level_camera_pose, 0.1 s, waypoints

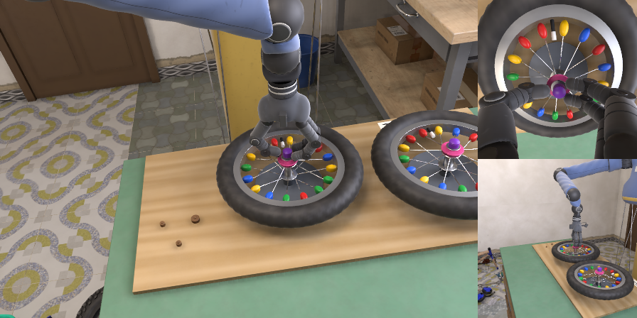R 37 671 742, 0 100 0, 99 0 -10, 24, tips 0 -24 158, 15 22 160, -15 22 160. Camera 789, -8 67 74, 99 11 0
R509668435500600500599500490024t500500500i500500500m500500500

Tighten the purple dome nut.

R510668435500600500576500565024i500501500
